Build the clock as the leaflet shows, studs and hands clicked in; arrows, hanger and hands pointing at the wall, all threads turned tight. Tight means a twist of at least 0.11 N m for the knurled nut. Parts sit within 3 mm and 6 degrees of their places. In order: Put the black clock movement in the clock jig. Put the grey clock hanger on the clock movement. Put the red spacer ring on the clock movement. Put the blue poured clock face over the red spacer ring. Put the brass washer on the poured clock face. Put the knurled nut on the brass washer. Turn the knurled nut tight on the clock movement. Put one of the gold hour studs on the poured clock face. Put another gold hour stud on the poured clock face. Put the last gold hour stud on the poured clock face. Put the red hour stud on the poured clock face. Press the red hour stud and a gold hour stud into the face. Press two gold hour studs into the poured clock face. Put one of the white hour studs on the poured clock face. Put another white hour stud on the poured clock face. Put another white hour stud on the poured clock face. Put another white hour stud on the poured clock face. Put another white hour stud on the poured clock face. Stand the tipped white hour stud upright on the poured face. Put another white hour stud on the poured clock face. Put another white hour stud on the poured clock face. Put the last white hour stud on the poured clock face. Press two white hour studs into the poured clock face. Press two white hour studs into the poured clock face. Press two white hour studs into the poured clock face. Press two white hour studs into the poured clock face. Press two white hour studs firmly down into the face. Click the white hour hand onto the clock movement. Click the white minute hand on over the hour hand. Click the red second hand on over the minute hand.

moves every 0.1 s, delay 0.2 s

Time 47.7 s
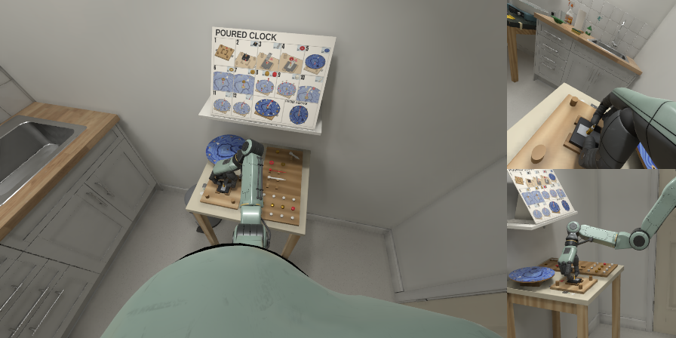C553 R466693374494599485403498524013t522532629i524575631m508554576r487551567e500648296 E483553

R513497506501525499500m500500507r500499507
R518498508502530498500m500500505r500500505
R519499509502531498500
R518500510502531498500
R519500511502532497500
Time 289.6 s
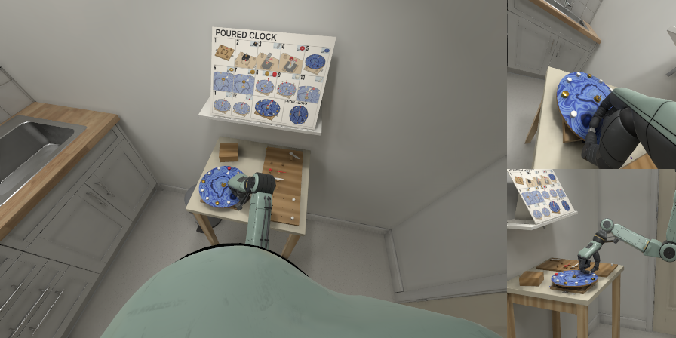C553 R485692358500600500433500574001t522541629i525568631m508553581r487550572e501662258 E483553

Rt500501499i500499499
Rt501500500i500499500
Rt500499500i500501500
hold
Rt500499500i500501500
Rt500498500i500502500
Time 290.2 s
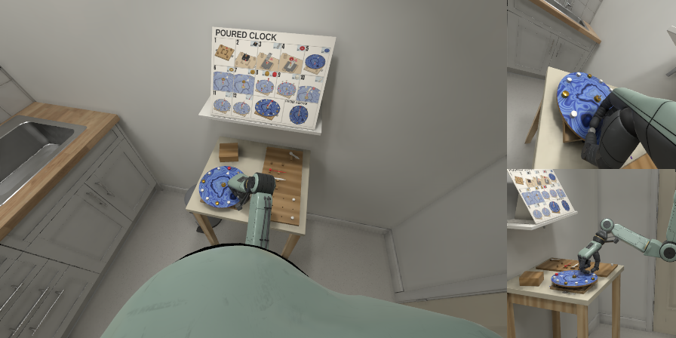C553 R485692358500600500433500574002t522540629i524569631m508553581r487550572e501662258 E483553

Rt500496500i499504500
Rt500497500i499504500m500500501r500500501
Rt500499500i499503500m500500505r500499504
Rt500502500i500502500r500499504
R500497501
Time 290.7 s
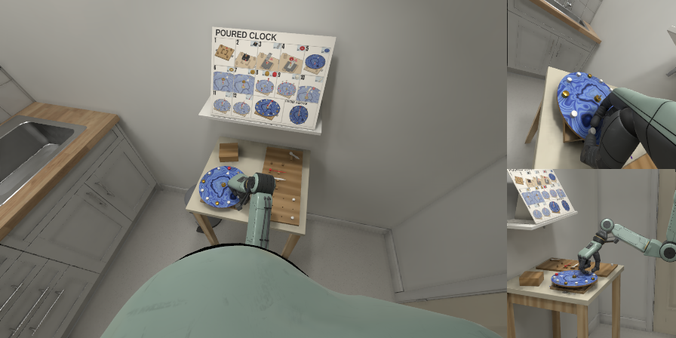C553 R485692358500600500433500574007t522536629i524573631m508553581r487550572e501662258 E483553

R500493501t500501500
R507489500m500500502r500500502
R520487500
R537489501m499500502r500500502
R552492502m499500502r500500502
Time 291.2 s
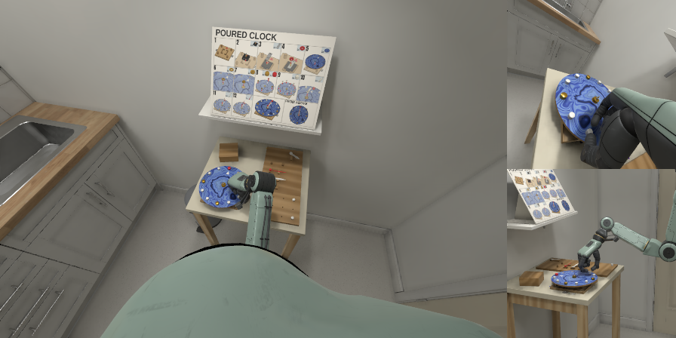C553 R486689358500600500433500574007t522538629i524575631m508553587r487549577e501662259 E483553

R561496502
R564499502m500500501
R565500502
R565501502
R561505502
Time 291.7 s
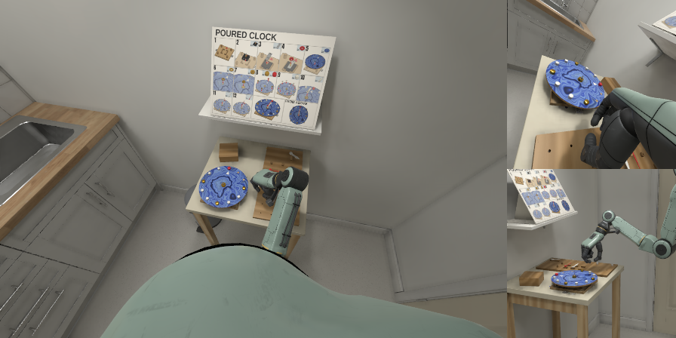C553 R514686359499600500433499574007t522538629i524575631m508552589r487549580e509660266 E483553

R555511502
R543514501
R527514501
R513510500
R503504500
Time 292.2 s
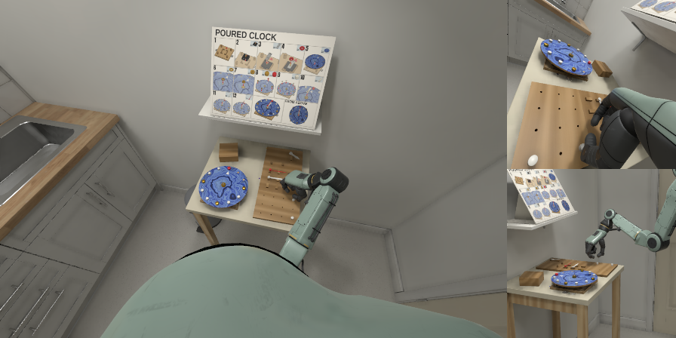C553 R546691360499600500433499574007t522538629i524575631m508552589r487549580e523655274 E483553

R500501500
hold
hold
R498509499i500501500
R497517497
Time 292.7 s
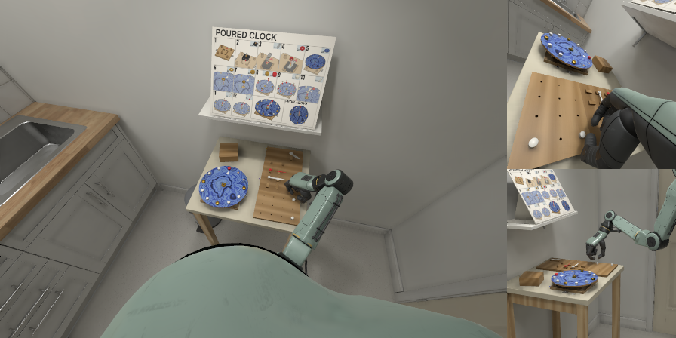C553 R548693361500600500433500574007t522538629i524575631m508552589r487549580e523655274 E483553

R497517497t500499500
R499513499
R499508499
hold
hold
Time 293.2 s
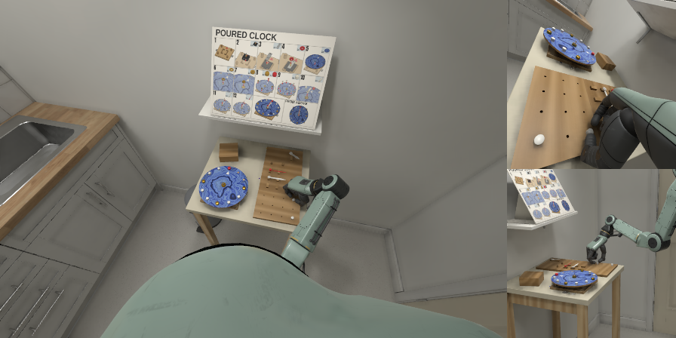C553 R548699360500600500433500574008t522537629i524576631m508553589r487549580e522656273 E483553

R500501500
Rt500503500i500497500
Rt500505500i500495500
hold
Ri500496501
Rt500497500i500496501
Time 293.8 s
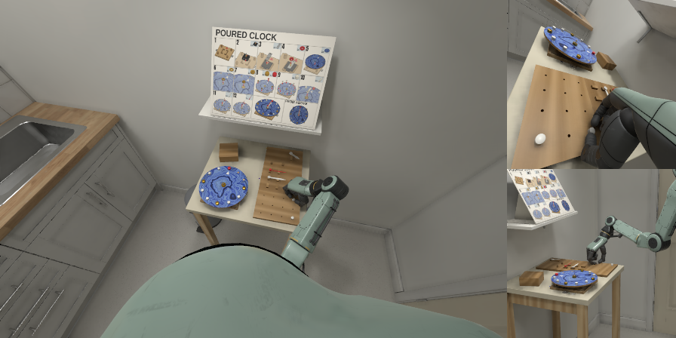C553 R547700360500600500433500574004t522539629i524573630m508553589r487549580e522656272 E483553

Ri500495501
Rt501501499i500499499
Rt501506498i500500499m500500496r500500496
R500498500i500500499
R500493500i500498499m500500496
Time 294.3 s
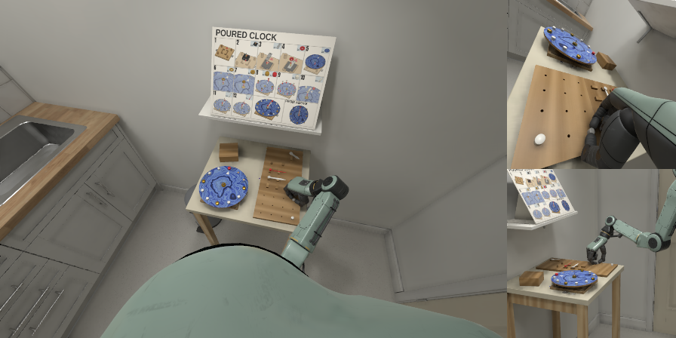C553 R548700360500600500433500574002t522539629i524568630m508553589r487549579e522656272 E483553

R494489503m500500496r500500497
R483488509i501496499m500500496r500500497
R470487516m500500496r500500497
R459484521m500500496r500501497
R452484525
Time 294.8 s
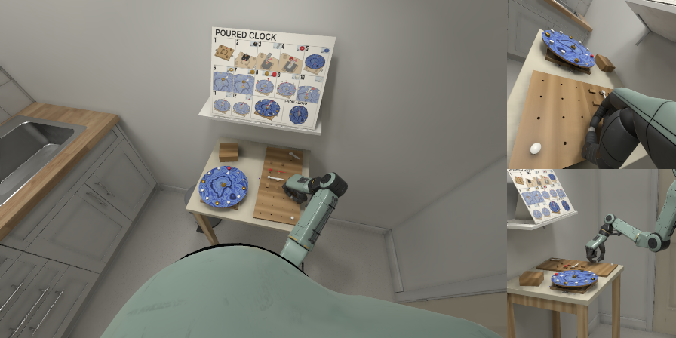C553 R542695362500600500433500574000t522541628i525569630m508553582r487549573e519656274 E483553

R448488527
R447492528m500501499r500501498
R447496528
R447499528
R446500528
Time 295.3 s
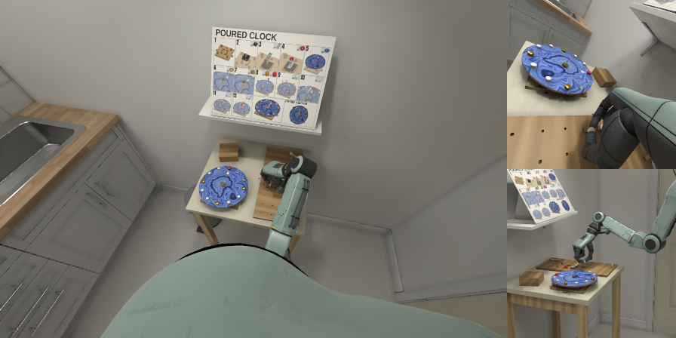C553 R518689375501600499433501574000t522541628i525569631m508553578r487550570e513656279 E483553

R448500527
R453499525
R463500519
R476500513
R488500507
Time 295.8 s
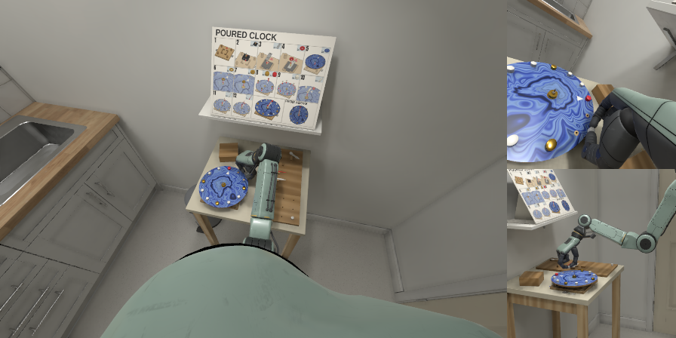C553 R489689389501600499433501574001t522541628i525569631m508554578r487551569e504653287 E483553

R496500503
hold
hold
hold
R500503500
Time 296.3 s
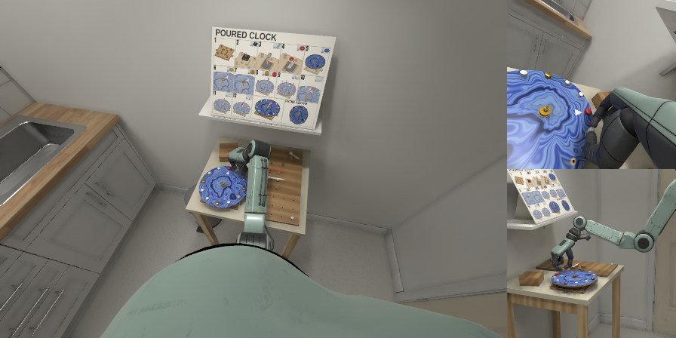C553 R482689393500600500433500574001t522541628i525569631m508554578r487551569e502651290 E483553

R500507500
R500508500
R500507500
hold
hold
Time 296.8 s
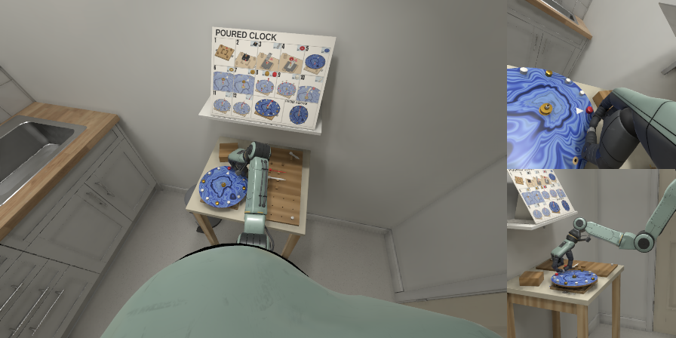C553 R482691393500600500433500574001t522541628i525569631m508554578r487551569e502652290 E483553

hold
Rt500502500
Rt500501500i500499500
Rt500500499i500501500
Rt500499499
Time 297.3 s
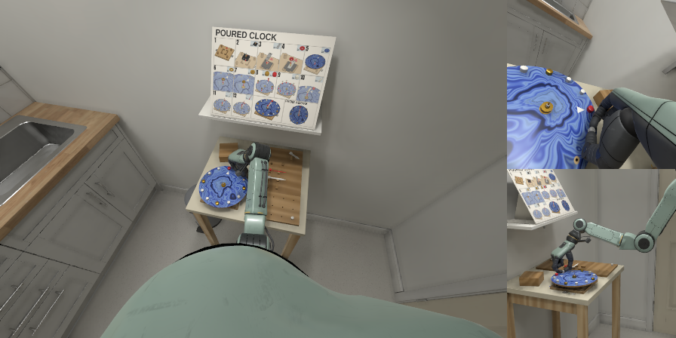C553 R482692393500600500433500574001t522541628i525569631m508554578r487551569e502652289 E483553

Ri500501500
Rt500499500i500501500
Rt500497500i499503500
Ri499504500
Ri500502500
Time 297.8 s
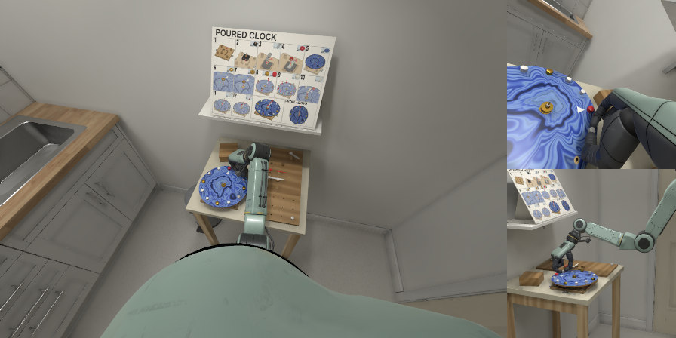C553 R482692393500600500433500574003t522540628i525570631m508554578r487551569e502652289 E483553

Rt500501500
hold
R500495500
R501490499
R508486493i499502500m500499505r500499504
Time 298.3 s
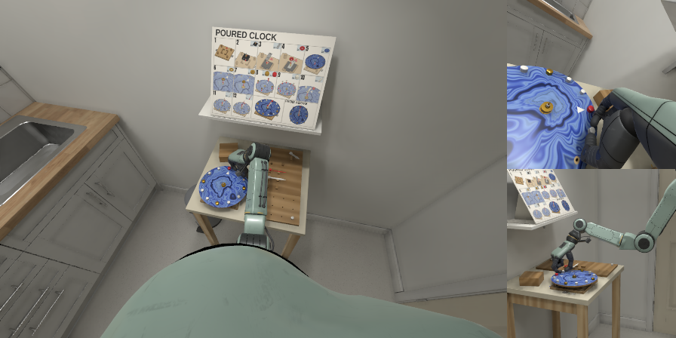C553 R482692393500600500433500574006t522538628i525573631m508554578r487551569e502652289 E483553

R518483484500501500500m500500507r500499506
R529484474500502500500m500500507r500499507
R538487466m500500506r500499506
R543493461499502500500t500500501m500500503r500499504
R545498460499502500500m500500502
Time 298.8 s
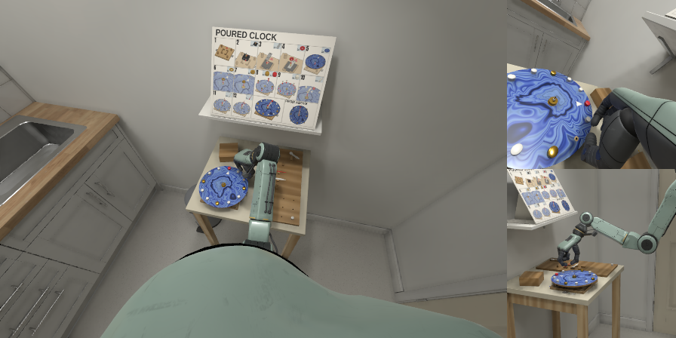C553 R492684384500600501434500575006t522538628i524575631m508553585r487549576e504654285 E483553

R545500460499502500500m500500502r500500501
R545500460499502500500
R545501459499502500500
R546502459499502500500
R545504459498502499500
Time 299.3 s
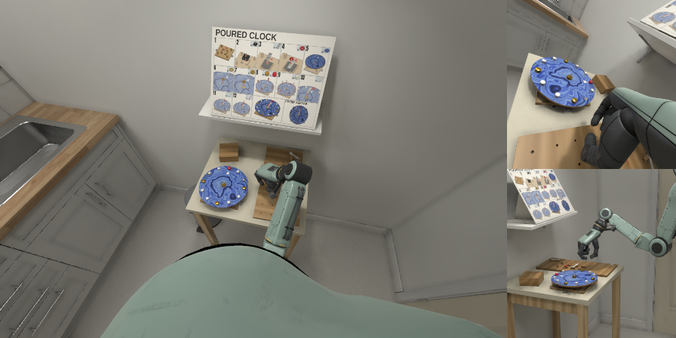C553 R517683363500600501437499578006t522538629i524575631m508553589r487549579e510659270 E483553

R544507461498502499500
R539515466499502499500
R532522472499502500500
R522521480
R512514489
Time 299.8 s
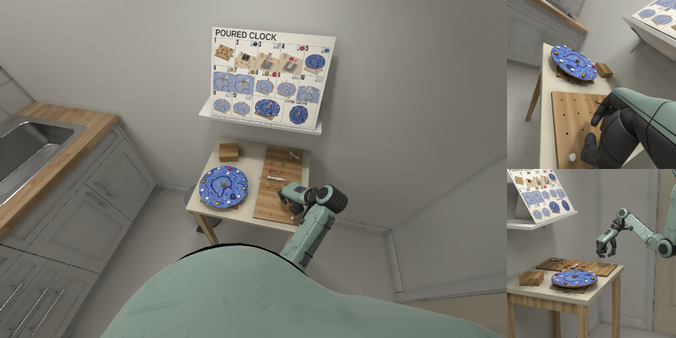C553 R540687343500600501440499580006t522538629i524575631m508553589r487549579e512661259 E483553

R505507496
hold
hold
hold
R498509498t500499500
R496517497
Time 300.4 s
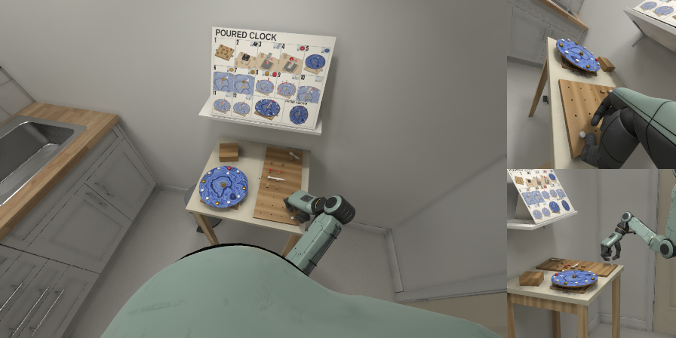C553 R545693338500600500441500581006t522538629i524575631m508553589r487549579e512661256 E483553

R497518497
R499513499
R499508499
hold
Ri500501500
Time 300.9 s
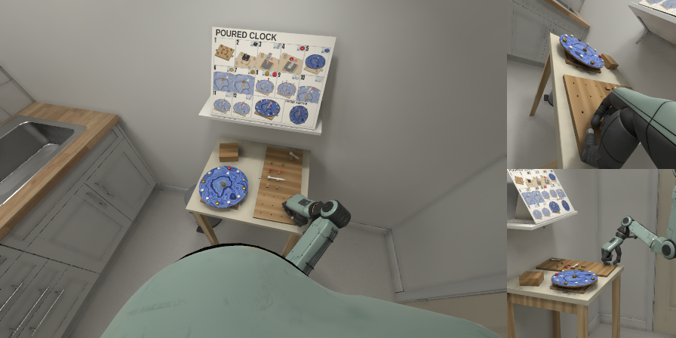C553 R544699338500600500441500581007t522537629i524575631m508553589r487549579e510662254 E483553

hold
Rt500502500i500499501
Rt500505500i500496501
hold
Ri500495500
Rt500497500i500495500
Ri500495500
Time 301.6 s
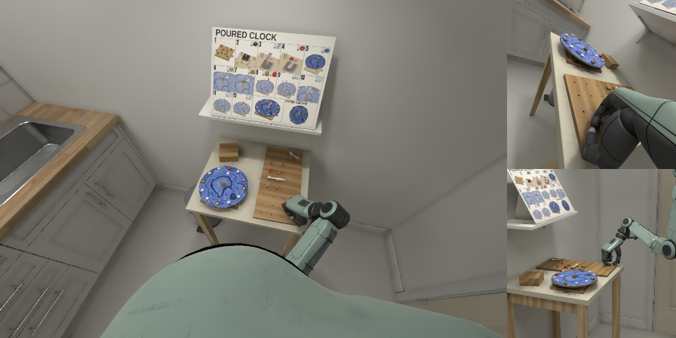C553 R544700337500600500441500581002t522541629i524572631m508553589r487549579e510662254 E483553

Rt500501499i500499500
Rt501505498i500499499m500500497r500500498
R501500500t501506498m500500496r500500496
R501496500t501505498i501498499
R499491502m500500496r500500497
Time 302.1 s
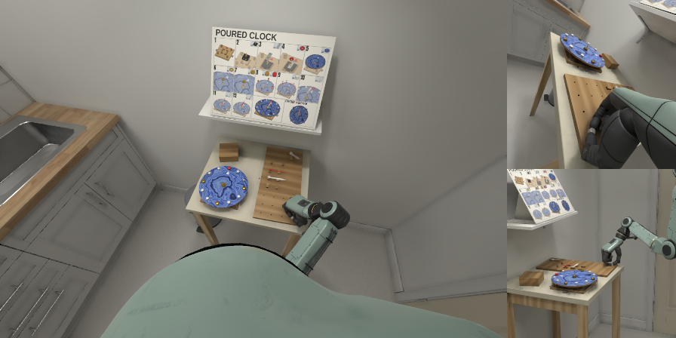C553 R544700337500600500441500581001t522540629i524568630m508553589r487549579e510662254 E483553

R490488508500499500500t500503499i500497499m500500496r500500497
R481487516500498500500t500502500i500498499m500500496r500500497
R470485525500497500500r500501498
R463483532500496500500
R458486536500495500500m500500501r500501500
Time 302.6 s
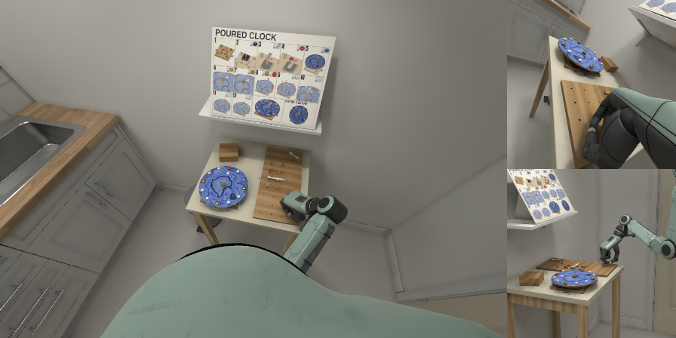C553 R539695341500600500440500580000t522541628i524569631m508553582r487549573e510662256 E483553

R456491537500495500500
R455495538501495501500
R455498538501495501500t500503499i500497499m500500499
R455500538501495501500r500500499
R455500538501495501500t501504498i501496498m500500498r500501498
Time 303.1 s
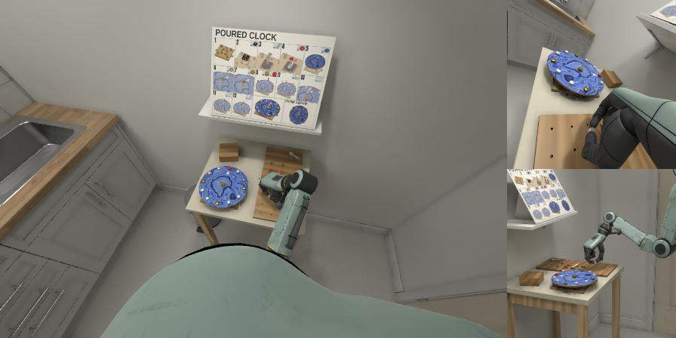C553 R517689360501600499433501574001t522541629i525569631m508553582r487550572e509660266 E483553

R459500535501495501500m500500498r500501498
R464499531501496500500m500500498r500501498
R474499522501498500500
R485500513501498501500
R494500506
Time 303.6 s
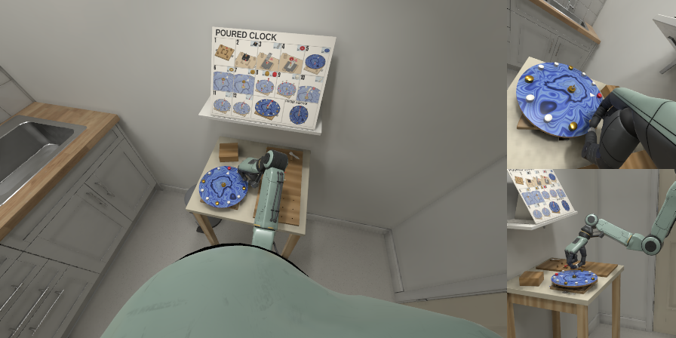C553 R493689379501600499427501568000t522542628i525569630m508553579r487551570e506655281 E483553

Rt500503499i500497499
Rt500502499i500498499m500500501r500499502
Rm500500502
R500501500m500500503r500499502
R500504499
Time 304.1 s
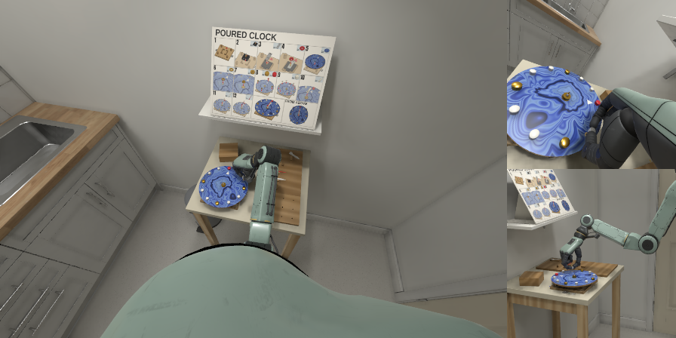C553 R489689382500600500425500567000t522541628i524569631m508553579r487550571e505654284 E483553

R500507499
R500508499
R500507500
R500504500
hold
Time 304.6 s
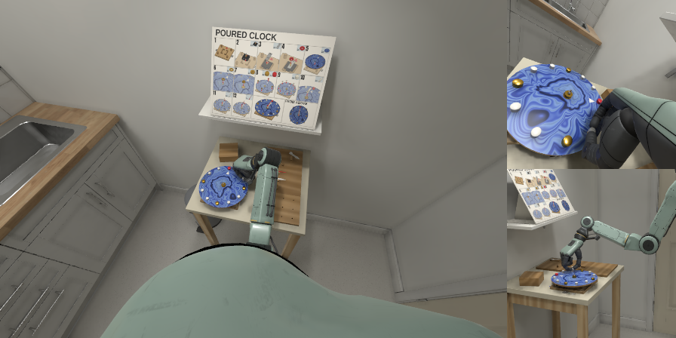C553 R489691382500600500425500567000t522541628i525569631m508553582r487550572e505655283 E483553

hold
Rt500501500i500499500
Rt500499500i500499500
Ri500501500
Rt500499500
Rt500499500i500502500
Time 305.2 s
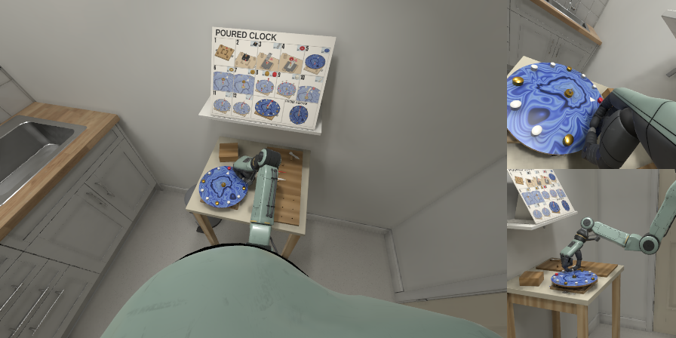C553 R489692382500600500425500567001t522541629i524569631m508553582r487550572e505655283 E483553

hold
Rt500495500i499505500
Rt500492500i498509500m500500504r500499504
Rt500490500i498511500m500500506r500499506
Ri499510500m500500506r500499506
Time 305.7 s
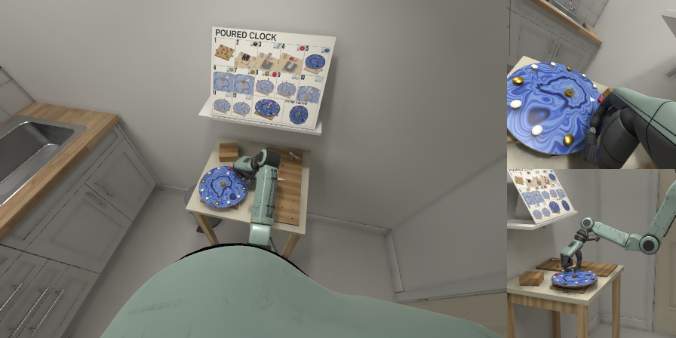C553 R489692382500600500425500567005t522538629i524572630m508553582r487550572e505655283 E483553

Rt500497500i499508500
Ri499506500m500500502r500500502
hold
R500500501
R500498501i500500501
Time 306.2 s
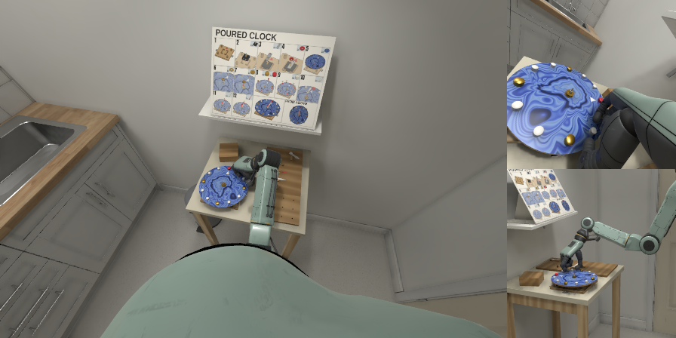C553 R489692382500600500425500566021t522529628i523585630m508553589r487548579e505655283 E483553

R500493501
R500487501500503500500i500498500
R499481503501506500500i500497499
R498481507501510501500
R496485512502513502500i500499500
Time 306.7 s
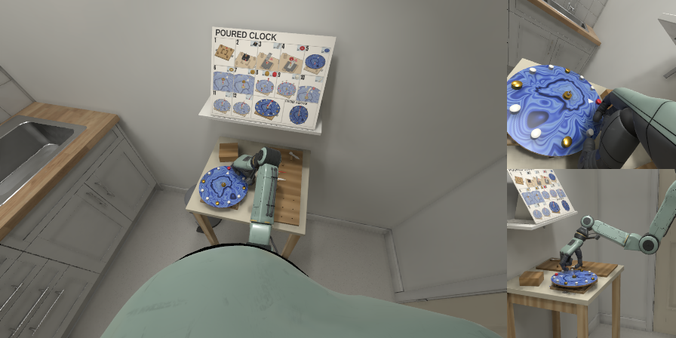C553 R489689382500600500426500568022t522529628i522586631m508553589r487549579e505655283 E483553

R496491513502513501500
R497496510501509501500
R499499506501505501500
R500500502
hold
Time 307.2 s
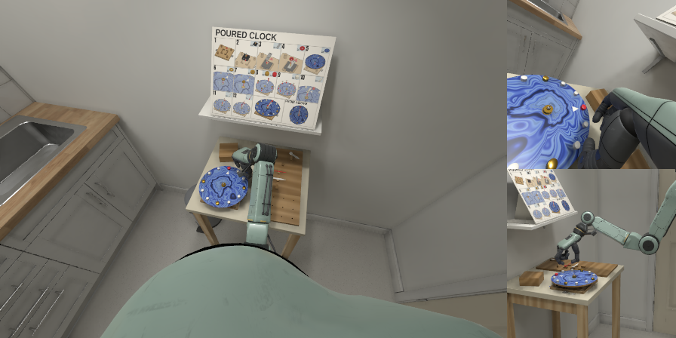C553 R487682388498600503442496582020t522529628i522584630m508553589r487549579e503654284 E483553

hold
hold
R498506499
R497511499
R497514498500499499500
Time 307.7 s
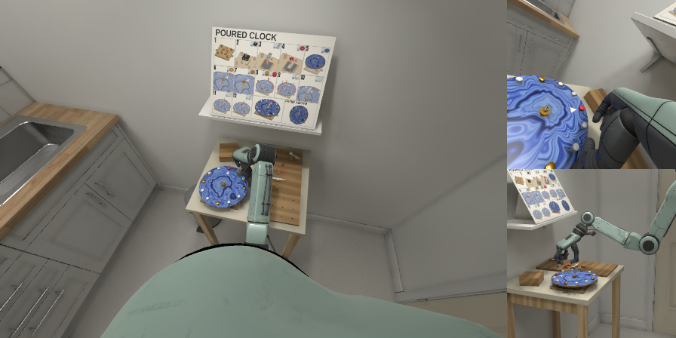C553 R487683388497600503443496582020t522529628i522584630m508553589r487549579e503655283 E483553

R497514498
R498512499
R499510500
R500510500500500501500
R501513500500500501500
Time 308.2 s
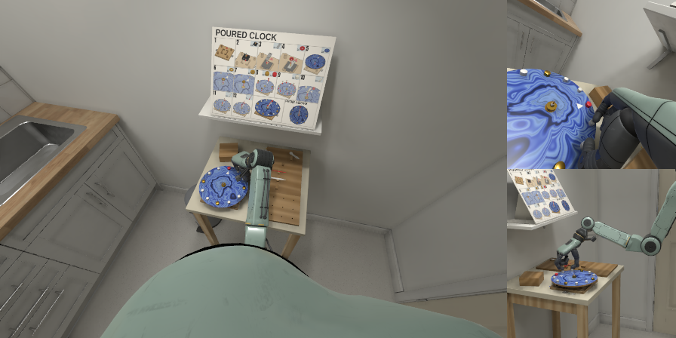C553 R486690388498600503442496582020t522529628i522584630m508553589r487549579e502656281 E483553

R501517500t501499502i500500501
R501521500501500500500
R501525500
R500528501500500501500t500498504
R500529501498500500500i499501503
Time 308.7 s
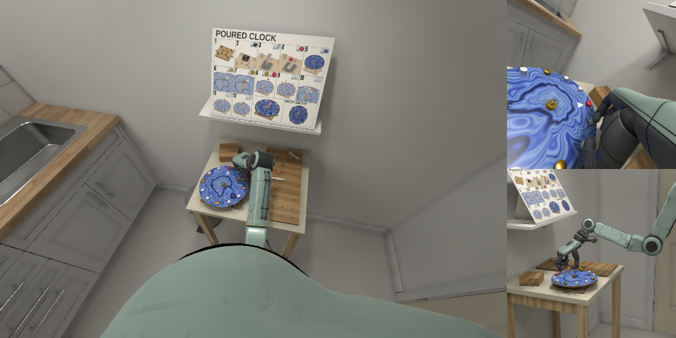C553 R486691390497600506442493581018t523530626i523583629m508553589r487549579e502656282 E483553

R500529501495500498500
R499528502494500497500t500497506
R499528501495500497500t500496506i499501504
R500528501495500497500t500496506i499502505
R500528500494500497500t500496506
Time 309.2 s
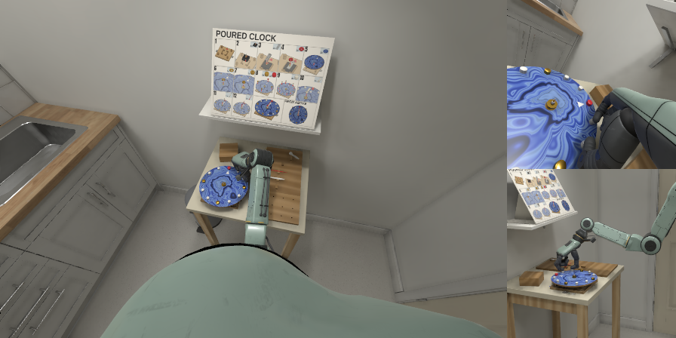C553 R486691390499600502442498581019t522530626i523583628m508553589r487549579e502655285 E483553

R500529500494501497500t499496506i498503506
R501528499495501497500t499497506i498504506
R501523497498500499500i497506507
R501517497501500502500i497507507
R502511496503500503500i497508507
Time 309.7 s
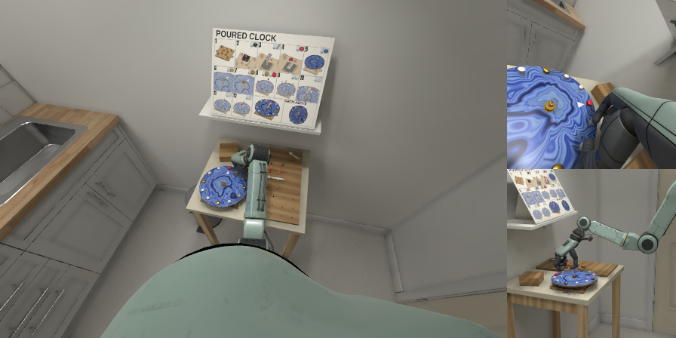C553 R485690391503600497442504581019t522528630i523580628m508553589r487549579e501653288 E483553

R502504497503500503500t500498503i498509505
R502494499503500502500i498509504
R503485501t500496501i498508502
R503482502t500499498i500501499
R503485502t500502496i501495496
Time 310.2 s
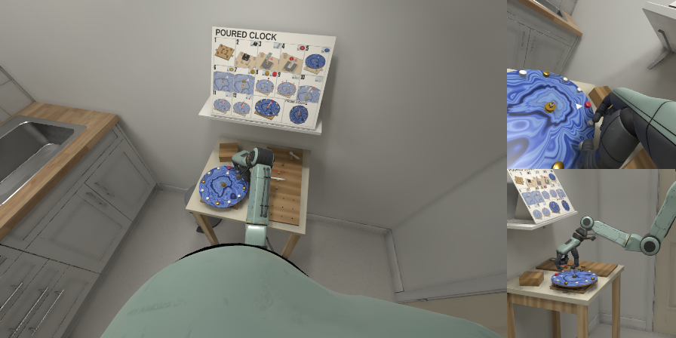C553 R486687388498600503442497581024t522527633i521589635m508553589r487549579e502655282 E483553

R502493501i501495496
hold
Ri500499499
hold
R498500499i500499500
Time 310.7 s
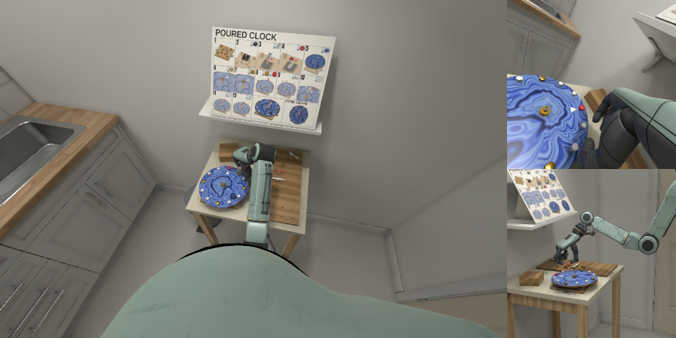C553 R487682388498600503442497581021t522529629i522585631m508553589r487549579e503654284 E483553

R491500493
R481500486
R467500478
R456500470
R451501466
